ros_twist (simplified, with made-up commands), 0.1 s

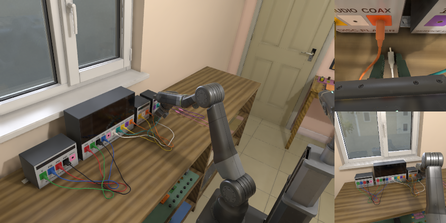R 689 -241 15, 42 4 -91, 10 -100 0, 24. Base. Camera 7 811 851, 42 -74 -52, -83 -55 11

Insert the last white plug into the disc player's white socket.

twist: {linear: {x: 0.000, y: 0.000, z: 0.000}, angular: {x: 0.00, y: 0.00, z: 0.00}}
gripper: {position: 0.000}
cmd_vel: {linear: {x: 0.000, y: 0.000}, angular: {z: 0.00}}
